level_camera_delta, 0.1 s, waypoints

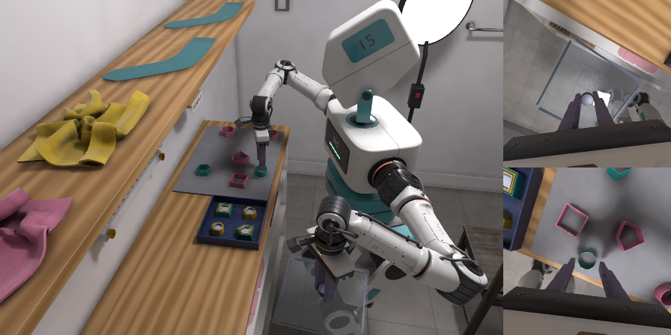R 10 919 1256, 0 100 0, -10 0 99, 59. L 152 817 576, 1 100 0, -41 0 91, 29. Base. Camera 985, -2 60 80, 100 3 0

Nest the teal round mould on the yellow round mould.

R500505500499502500500 L500500500500500500490
